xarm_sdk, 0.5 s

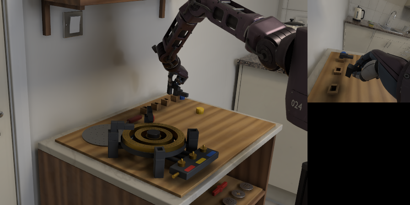R 36 -732 132, 2 -43 -90, -100 -5 0, 9, tips 13 29 105, 21 51 105, 6 51 105, -8 34 49, -18 33 44. Base. Camera 846 595 613, -45 -82 -34, -88 46 5
arm.set_servo_cartesian([36.2, -731.5, 131.8, 180.0, -25.5, -87.3])
arm.set_gripper_position(92)
arm.move_thumb(12.6, 29.5, 104.6)
arm.move_index(20.6, 50.6, 105.2)
arm.move_middle(5.6, 50.9, 105.4)
arm.move_ring(-8.5, 33.7, 48.7)
arm.move_little(-17.7, 33.1, 44.0)
base.move(0.0, 0.0, 0.0)

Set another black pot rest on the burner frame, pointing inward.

arm.set_servo_cartesian([81.6, -629.4, 154.0, 180.1, -25.5, -121.1])
arm.set_gripper_position(0)
arm.move_thumb(15.5, 50.5, 95.6)
arm.move_index(18.8, 41.1, 101.9)
arm.move_middle(4.7, 40.0, 100.4)
arm.move_ring(-8.3, 34.5, 47.3)
arm.move_little(-17.4, 33.8, 43.5)
base.move(0.1, 0.0, 0.0)
